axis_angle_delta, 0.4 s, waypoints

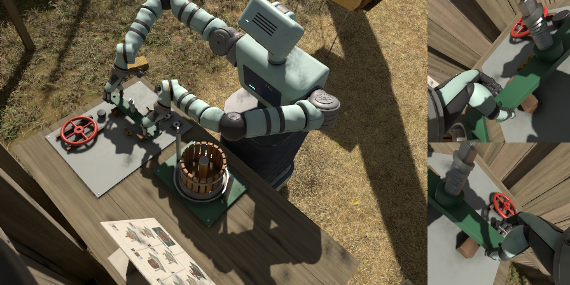R 534 -434 57, 0 0 -100, 100 6 0, 34, tips 12 13 105, 17 59 105, 4 60 105. L 520 -208 53, 1 0 -100, -100 -5 -1, 34, tips 13 -6 105, 17 -52 105, 4 -52 106. Base. Camera 870 415 1042, -43 -36 -83, -73 68 8

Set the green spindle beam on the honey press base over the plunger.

right position: 0.0 0.0 0.5; rotation: -0.68 -0.05 -0.74 0.3; gripper: 1.9; thumb: 0.5 3.1 -1.0; index: 0.0 -1.8 -0.5; middle: 0.0 -1.2 -0.5
left position: 0.0 0.0 0.7; rotation: -0.42 0.78 0.45 0.1; gripper: 1.9; thumb: 0.4 -3.5 -0.8; index: 0.0 2.2 -1.0; middle: 0.0 1.0 -0.4
base: 0.0 0.0 0.0
